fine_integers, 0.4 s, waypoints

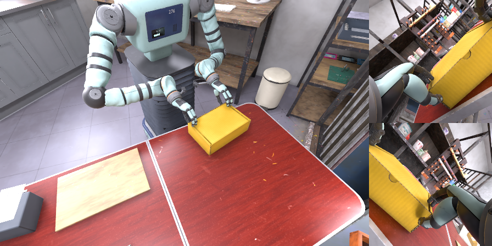R 475 -113 70, 52 0 -86, 86 1 52, 40, tips 13 13 104, 18 66 105, 3 65 106. L 471 86 69, 52 1 -85, -85 -1 -52, 40, tips 13 -13 104, 18 -65 106, 3 -66 106. Base. Camera 893 -396 636, -57 34 -75, 55 83 -5
47468,-11253,6951,19022,19262,5335,3950,1279,1322,10422,1759,6555,10515,339,6509,10623,47055,8568,6875,-19180,18968,-5259,3980,1258,-1297,10445,1758,-6487,10578,326,-6587,10629,0,0,0

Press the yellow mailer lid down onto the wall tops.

47510,-11507,10116,19082,19295,5353,3540,1300,1326,10420,1753,6512,10493,406,5879,10395,47273,8849,9697,-19295,19424,-4922,3198,1268,-1337,10446,1757,-6533,10571,366,-5037,10200,-6,-2,-1
